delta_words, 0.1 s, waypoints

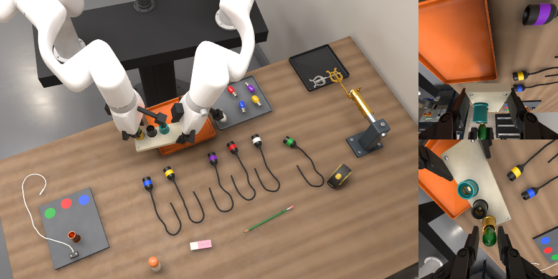R -195 1041 558, 8 100 3, -22 5 -97, 32. L -67 1079 572, -37 92 -7, 23 2 -97, 63. Camera 1195, 2 90 45, 100 -2 0

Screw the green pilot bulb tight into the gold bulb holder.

R left 1 near 1 tipnear 3 ccw 39 tipright 1 L right 1 up 1 tipaway 0 close 10
